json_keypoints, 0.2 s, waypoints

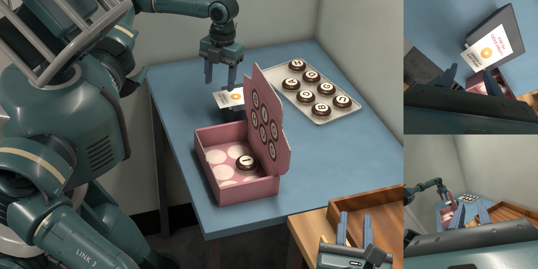R 622 -150 1125, -2 100 0, 100 2 1, 28. L 260 435 949, -2 -12 -99, 94 -33 2, 60. Base. Camera 541 -848 1877, -19 74 -65, 97 24 -1
{"right": {"points": [625.1, -269.9, 1124.8, 598.7, -150.5, 1124.5, 646.3, -149.4, 1125.0]}, "left": {"points": [262.1, 449.3, 1068.5, 297.7, 421.8, 950.3, 222.2, 448.1, 948.5]}, "base": [0.0, 0.0, 0.000]}

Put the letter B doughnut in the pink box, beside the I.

{"right": {"points": [625.8, -270.1, 1125.3, 599.4, -150.7, 1125.1, 647.0, -149.6, 1125.5]}, "left": {"points": [361.9, 503.6, 1056.0, 397.6, 476.2, 937.8, 322.1, 502.5, 936.0]}, "base": [-0.1, 0.0, 0.000]}
